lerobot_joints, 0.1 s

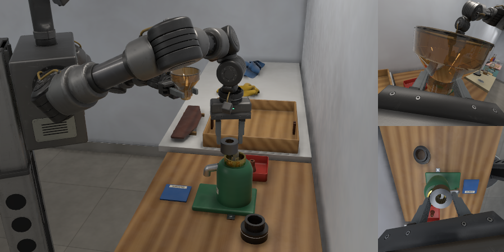R joints 124 38 -124 101 -74 24 -107, 529 -326 1023, -1 1 -100, -97 26 1, 52. L joints 43 39 -50 122 -22 -5 -116, 506 22 1049, 34 -94 0, -94 -34 0, 50. Torso joints 702. Base. Camera 134 -1313 1553, 24 88 -42, 96 -28 -2
{"right_j1.pos": 124.2, "right_j2.pos": 37.9, "right_j3.pos": -123.9, "right_j4.pos": 100.9, "right_j5.pos": -73.7, "right_j6.pos": 24.3, "right_j7.pos": -106.7, "right_grip.pos": 47, "left_j1.pos": 42.9, "left_j2.pos": 39.2, "left_j3.pos": -50.2, "left_j4.pos": 122.1, "left_j5.pos": -21.8, "left_j6.pos": -5.4, "left_j7.pos": -116.1, "left_grip.pos": 46, "t1.pos": 701.9, "forward.pos": 0.0, "left.pos": 0.0, "turn_left.pos": 0.0}

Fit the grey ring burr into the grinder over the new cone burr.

{"right_j1.pos": 124.5, "right_j2.pos": 33.4, "right_j3.pos": -125.7, "right_j4.pos": 95.8, "right_j5.pos": -71.6, "right_j6.pos": 26.5, "right_j7.pos": -108.8, "right_grip.pos": 37, "left_j1.pos": 43.1, "left_j2.pos": 39.0, "left_j3.pos": -50.2, "left_j4.pos": 122.1, "left_j5.pos": -21.9, "left_j6.pos": -5.5, "left_j7.pos": -116.0, "left_grip.pos": 36, "t1.pos": 701.3, "forward.pos": -0.1, "left.pos": 0.0, "turn_left.pos": 0.0}
